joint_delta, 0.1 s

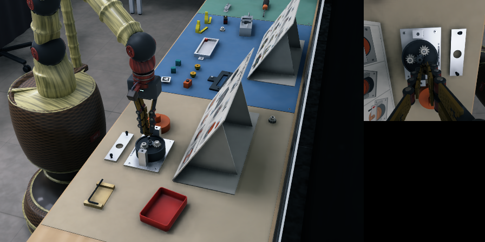R joints 16 14 21 82 0 63 -119, 615 -170 101, 0 0 -100, -98 -21 0, 12. Torso joints 23. Base. Camera 1272 -1043 933, -42 68 -60, 86 51 -2

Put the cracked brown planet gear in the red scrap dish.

R513514491476501499497497
